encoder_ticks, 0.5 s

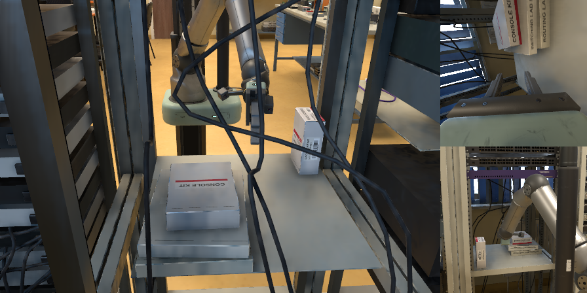R joints -36 34 -16 104 -125 28 61, 712 179 133, 91 -11 -40, -39 7 -92, 47. Torso joints 341. Base. Camera 1481 53 468, -90 5 -43, 5 100 1
1638,2434,1863,3232,629,2363,2738,47,341,0,0,2048

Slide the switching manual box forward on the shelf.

1677,2565,1907,3246,452,2563,2938,47,341,0,0,2048
